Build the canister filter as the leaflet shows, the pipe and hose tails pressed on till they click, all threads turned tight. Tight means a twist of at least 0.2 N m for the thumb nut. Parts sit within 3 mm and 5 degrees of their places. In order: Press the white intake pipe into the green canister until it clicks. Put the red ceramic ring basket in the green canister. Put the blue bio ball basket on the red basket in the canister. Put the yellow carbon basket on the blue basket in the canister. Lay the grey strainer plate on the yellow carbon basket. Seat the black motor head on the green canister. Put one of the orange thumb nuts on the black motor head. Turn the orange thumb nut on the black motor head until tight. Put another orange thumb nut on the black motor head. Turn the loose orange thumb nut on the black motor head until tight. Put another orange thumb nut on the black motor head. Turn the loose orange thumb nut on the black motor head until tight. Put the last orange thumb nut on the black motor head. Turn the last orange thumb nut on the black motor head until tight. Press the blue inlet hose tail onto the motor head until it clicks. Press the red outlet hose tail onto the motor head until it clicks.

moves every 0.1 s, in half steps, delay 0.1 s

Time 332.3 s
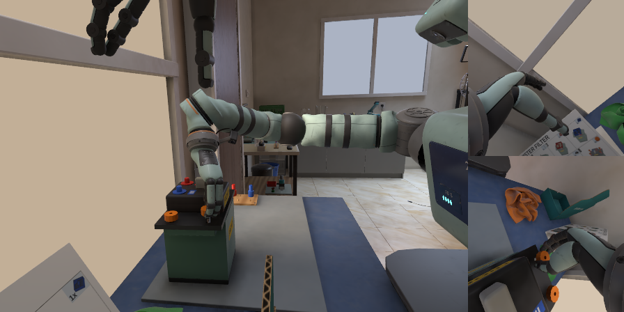C513 R485554380484599505527509404018t512525605i519556604m505556606e537525445 L482492319466594505593534487081t513510603i518411604m503410605e557482253

R504498501504500511500
R503498501
hold
hold
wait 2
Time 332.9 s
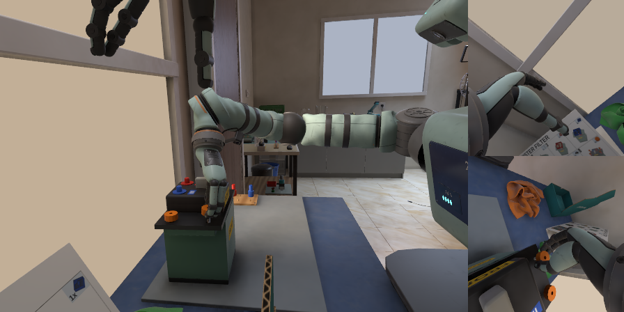C513 R486554380477597507527513405018t512525605i519556604m506556606e538525447 L482492319466594505593534487081t513510603i518411604m503410605e557482253

R504496505
hold
R503498503
hold
hold
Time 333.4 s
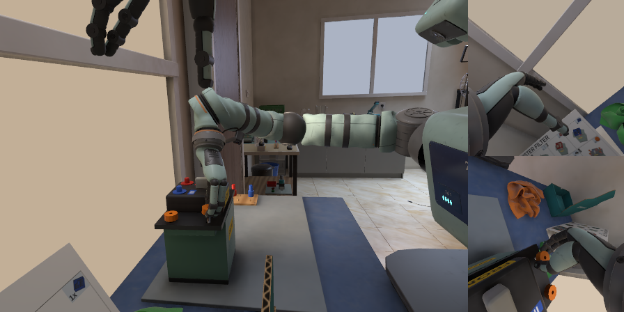C513 R486554381477597507527513405018t512525605i519556604m506556606e538525447 L482492319466594505593534487081t513510603i518411604m503410605e557482253

R503496501496500495500
R501494502492500488500
R499494503488500485500
R498496501489500487500
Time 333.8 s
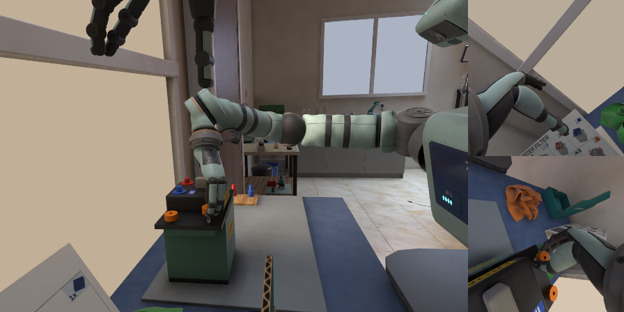C513 R486554380485599502527506404018t512525605i519556604m506556606e538526446 L482492319466594505593534487081t513510603i518411604m503410605e557482253

hold
hold
R504496501500500500500
hold
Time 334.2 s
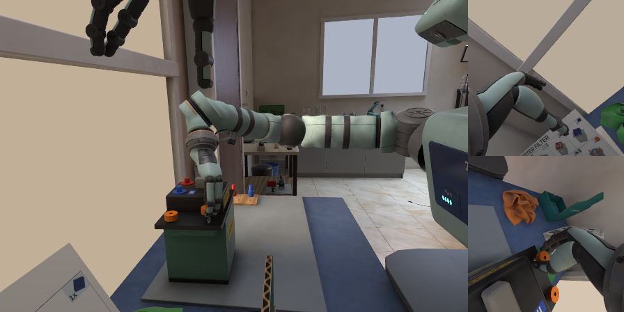C513 R485554380488599500528503404018t512525605i519556604m506556606e537526445 L482492319466594505593534487081t513510603i518411604m503410605e557482253

hold
R503500503
R503502503
R503504501
R503506501
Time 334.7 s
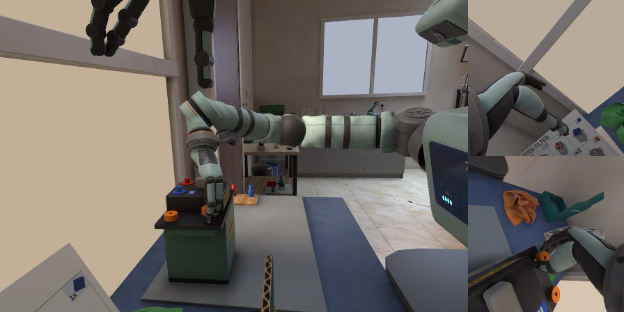C513 R486554380488599500528503404018t512525605i519556604m506556606e538527446 L482492319466594505593534487081t513510603i518411604m503410605e557482253

R503508501
R503506501
hold
hold
